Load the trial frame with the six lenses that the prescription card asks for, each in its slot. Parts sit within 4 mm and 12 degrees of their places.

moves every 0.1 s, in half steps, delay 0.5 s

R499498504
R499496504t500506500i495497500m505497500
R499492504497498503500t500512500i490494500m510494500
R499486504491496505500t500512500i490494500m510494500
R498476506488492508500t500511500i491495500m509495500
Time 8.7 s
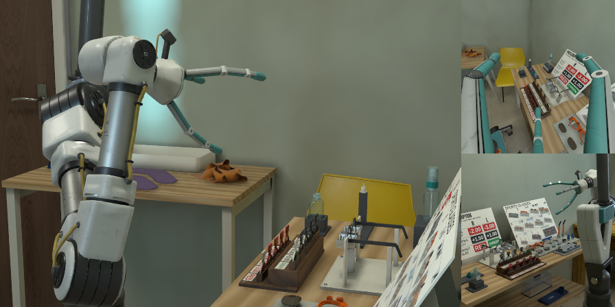C510 R495538606568532566554539425175t500404700i583548700m417548700e442596524

R497466507483488510500t500511500i490495500m510495500
R498458510478486513500t500511500i491495500m509495500
R498452516474484511500t500511500i491495500m509495500
R497450525473484509500t500511500i491494500m509494500
R500460539475482503500t500511500i491494500m509494500
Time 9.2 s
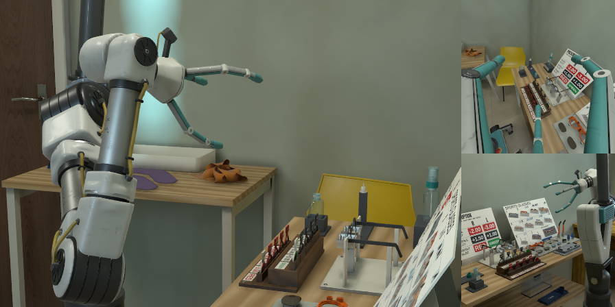C510 R495538606567533566554539425156t500415700i573542700m427542700e442594523

R508480550477480499500t500511500i490494500m510494500
R516506562479478498500t500511500i490495500m510495500
R524526570481478499500t500511500i490495500m510495500
R530542572480480501500t500512500i490494500m510494500
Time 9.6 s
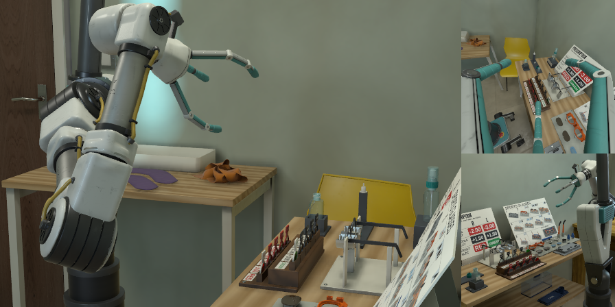C510 R495533607560545566557534425130t500430700i562536700m438536700e440574513

R532552571480484503500t500512500i490494500m510494500
R535558565480488503500t500512500i490494500m510494500
R536562561478490502500t500512500i489494500m511494500
R538564556478490502500t500505500i490494500m510494500
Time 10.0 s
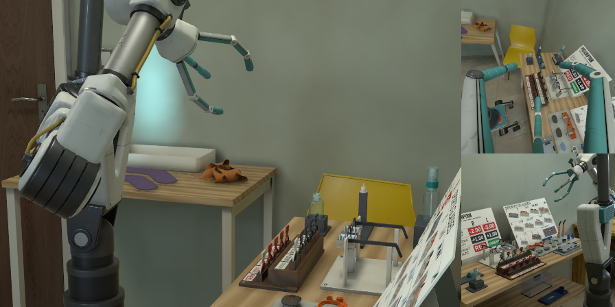C510 R495530613552556565564524427100t500445700i550529700m450529700e438552508

R540568552478490502500t500504500i495497500m505497500
R540572546478490502500t500503499i498499499m502499499
R540576541480490501500t500508498i493496498m507496498
R540578535483488500500t500501500i499499500m501499500
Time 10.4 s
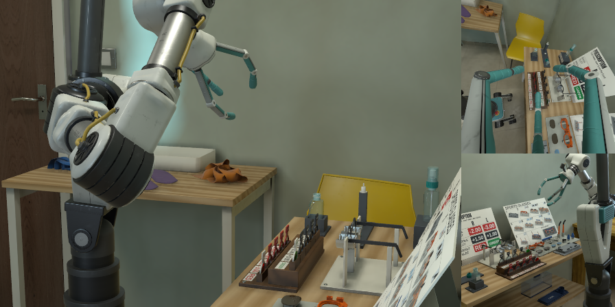C510 R500538624545564563571517432071t500460700i537521700m463521700e457550513

R538582530486486499500
R536584523487484499500
R533586515489482500500i501501500m499501500
R529588507492478499500
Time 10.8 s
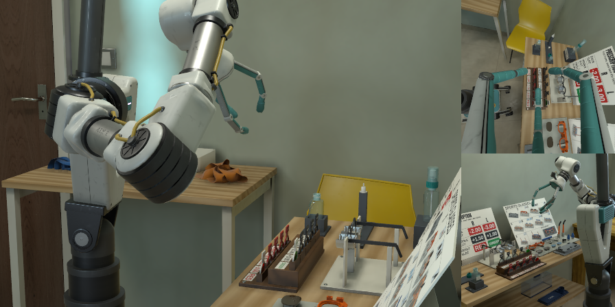C510 R508552632540573556576509435051t500469699i528516699m472516699e474552522

R527588502494476498500
R526588495496476499500
R523586490498476499500
R520582488500476500500
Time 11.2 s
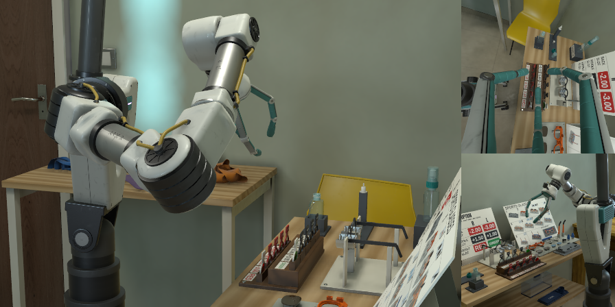C510 R513564636536577553580504440049t500469700i527515700m473515700e477557525

R518574488502478501500
R515562489502480501500
R514550491501484503500
R511536494501488503500
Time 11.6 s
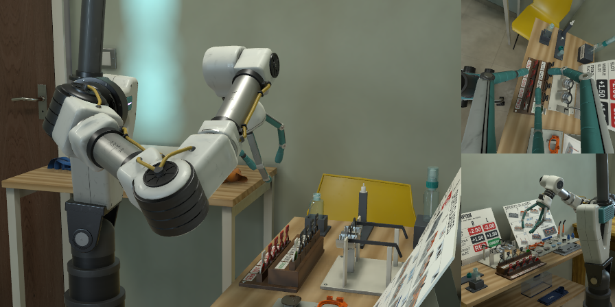C510 R518579637529579555587502451049t500469700i527516699m473516699e474567525

R508524497
R504514500
R499506502500498500500
hold
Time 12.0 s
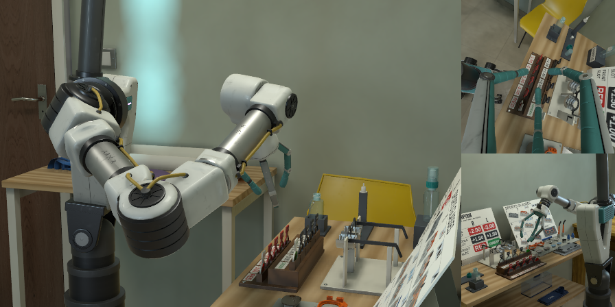C510 R521593634520578559593503464049t500469700i527516699m473516699e466575523

hold
R499498502
hold
Rt500504500i497498500m503498500
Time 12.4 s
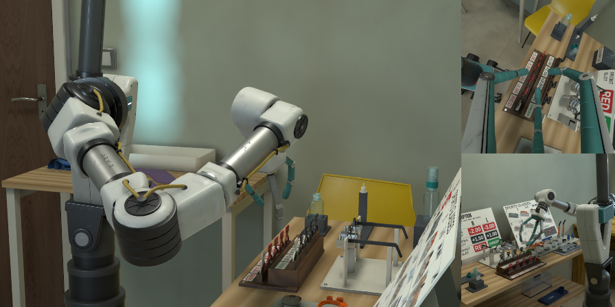C510 R522597634517578560595504468049t500469700i527516699m473516699e465577523

R500506504t500509500i492496500m508496500
R501520509t500512500i490494500m510494500
R504544512t500511500i490494500m510494500
R506562517t500505499i494497499m506496499e486522503
R505574519t500514495i482490493m518490493
R505576519t500501500i499500500m501500500
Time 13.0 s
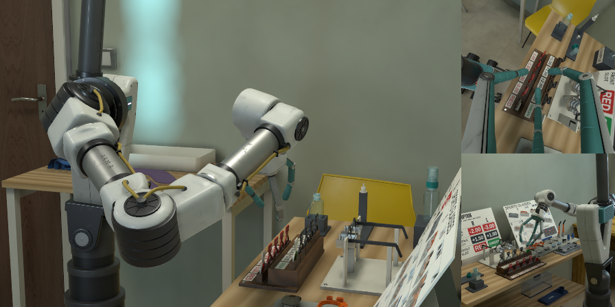C510 R522598633516578560595504469048t500470700i527515699m473515699e465577523

R502564516t500507498i492495497m508495497
R499548514t500494503i507504504m493504504
R497534512
R496524509
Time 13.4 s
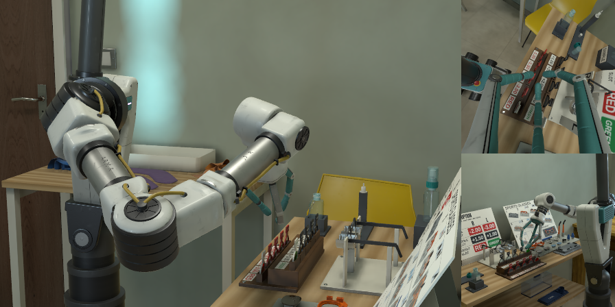C510 R523604635516578560595504469021t500484699i515509699m485509699e464580524

hold
hold
hold
hold
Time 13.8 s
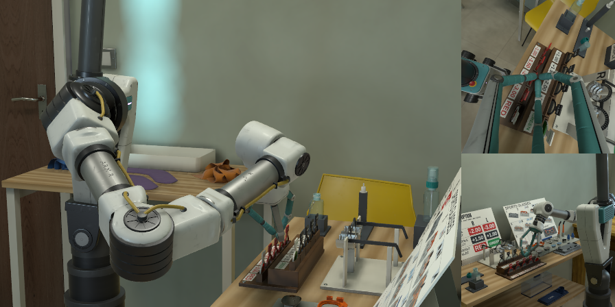C510 R524615637516578560595504469005t500490697i507505697m493504697e462584525

hold
R497498503
R496496505
hold
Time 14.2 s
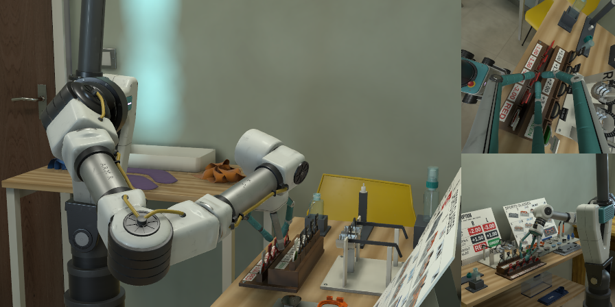C510 R524618638517578560595504469017t500485700i513508700m487507700e462586526

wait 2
Rt500504500i497498500m503498500
Rt500505500i496497500m505497500
Rt500505500i495497500
Rt500505500i495497500m505497500
Rt500505500i495497500m505497500
Rt500501500i495497500m501499500
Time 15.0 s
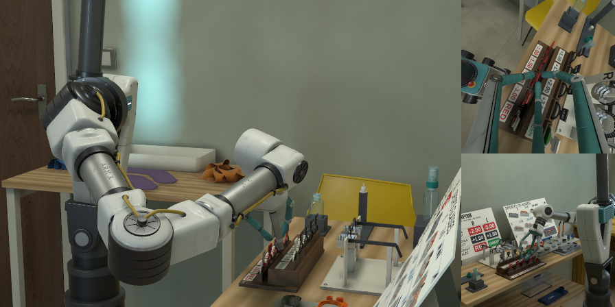C510 R523618638517578560595504468017t500485700i513508700m487507700e462586526

Rt500505498i495496498m505497498
Rt500510496i490493495m510493495
Rt500514494i486491492m515490492
Ri487491493
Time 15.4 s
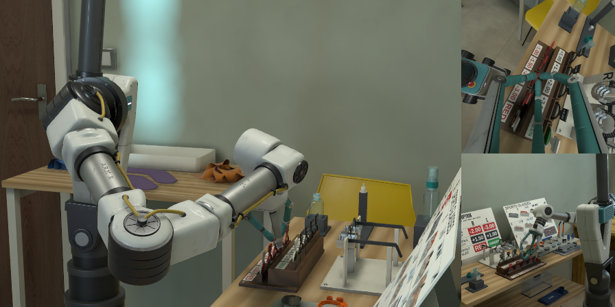C510 R523618638517578560595504469005t500491700i508505700m493505700e462586526

R499496502t500514495i487490493
R499488502i486491493m514491493
R499476502t500513495
R501458503
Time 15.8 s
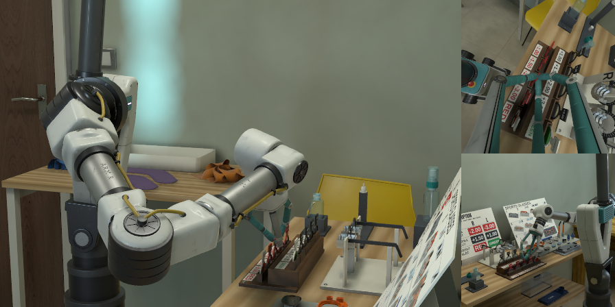C510 R523618638517578560595504469001t500492700i505504700m495504699e462586526

R506440502
R517418500498500499500
R533402498
R558396495
R580400493499500497500
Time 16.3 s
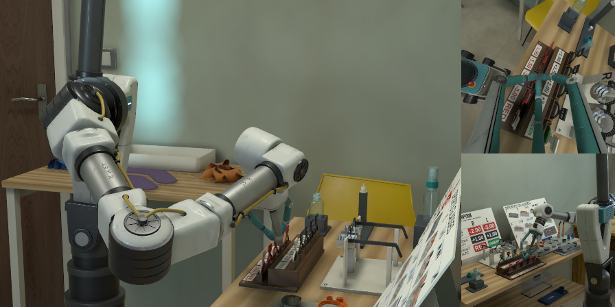C510 R523617638516578560595504468000t500493699i504504699m496504699e462585526

R601414490
R612428488500500496500
R621444487500500496500
R624460486
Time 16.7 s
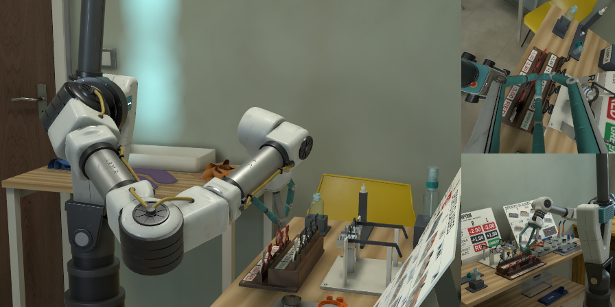C510 R526605638517578560595504468000t500493699i504504699m496504699e468581527

R617480486498502495500
R601496488
R573508490
R546512492
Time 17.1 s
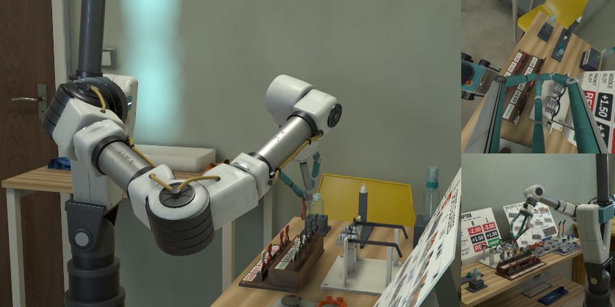C510 R541591636517579559595503469000t500493699i504504699m496504699e479574532

R520510497
hold
R499500502
hold
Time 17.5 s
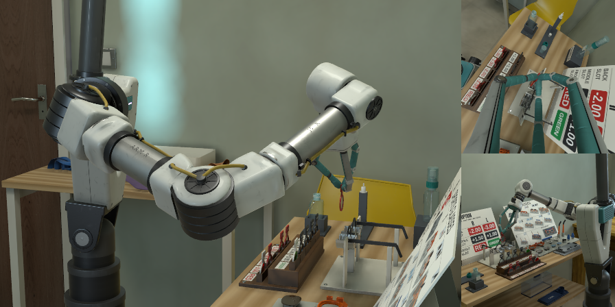C510 R561586633519578559595501469000t500493699i504504699m496504699e488571539

hold
R499508502
R499518502
R499532502
